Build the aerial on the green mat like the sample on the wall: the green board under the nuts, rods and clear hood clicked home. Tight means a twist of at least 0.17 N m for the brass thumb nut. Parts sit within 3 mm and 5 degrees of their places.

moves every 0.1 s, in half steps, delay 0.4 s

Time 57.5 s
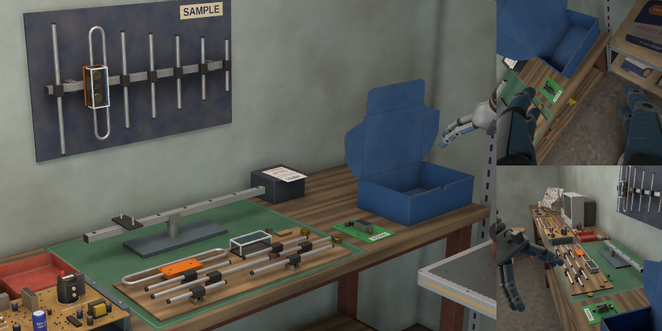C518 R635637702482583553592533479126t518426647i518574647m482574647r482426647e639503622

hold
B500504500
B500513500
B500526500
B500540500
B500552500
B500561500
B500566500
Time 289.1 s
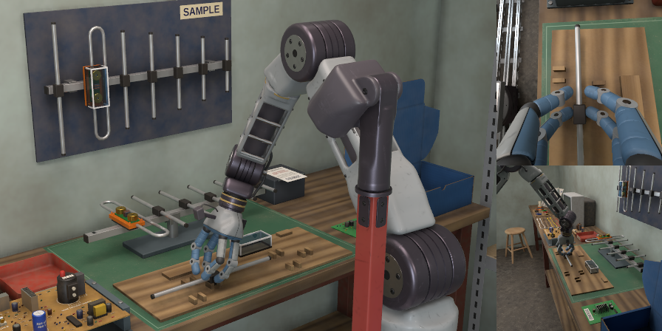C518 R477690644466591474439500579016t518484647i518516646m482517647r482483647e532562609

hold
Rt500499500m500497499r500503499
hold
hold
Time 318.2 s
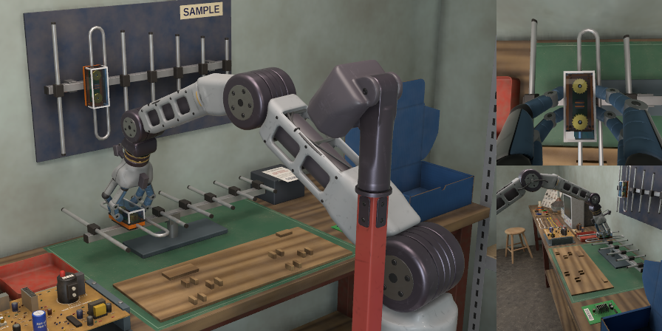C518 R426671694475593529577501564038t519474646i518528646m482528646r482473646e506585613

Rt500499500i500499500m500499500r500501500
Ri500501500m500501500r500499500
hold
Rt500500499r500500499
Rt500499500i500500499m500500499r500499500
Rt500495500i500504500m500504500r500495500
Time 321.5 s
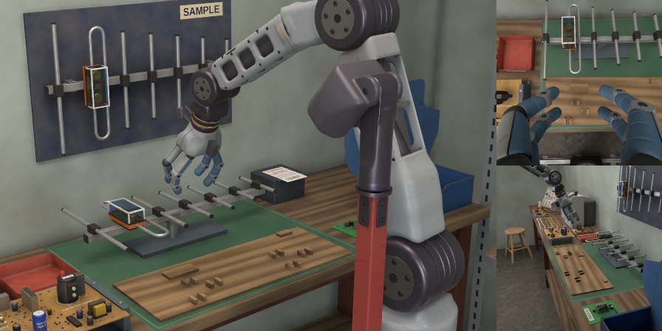C518 R469639653474590533578500562059t519463646i518538646m482537646r482463647e546541573

hold
hold
hold
hold
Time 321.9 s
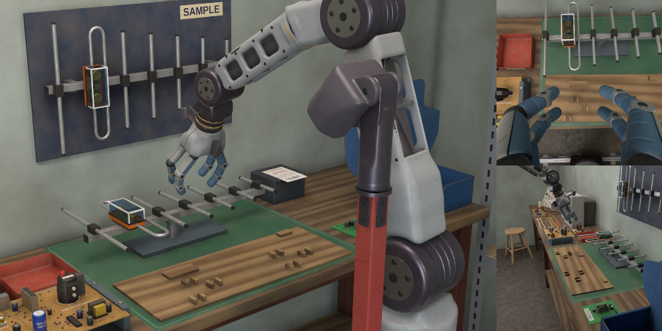C518 R469639653474591533578500562059t519463646i518538646m482537646r482463647e547541573

hold
hold
hold
hold
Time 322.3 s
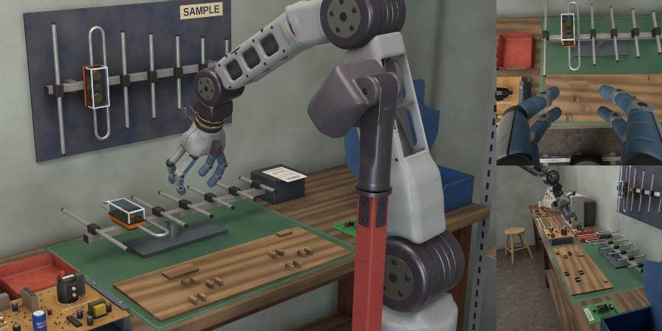C518 R469639653474591533578500562059t519463646i518538646m482537646r482463647e547541573

hold
hold
hold
hold
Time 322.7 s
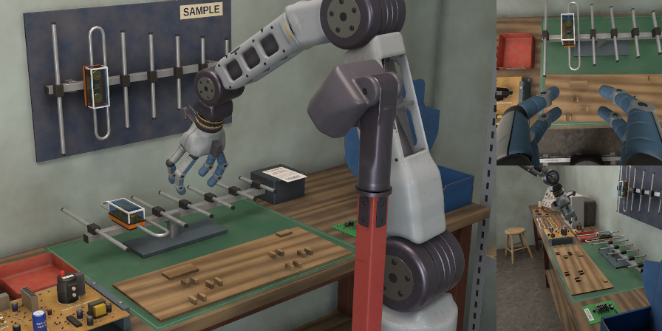C518 R469639653474591533578500562059t519463646i518538646m482537646r482463647e547541573

done
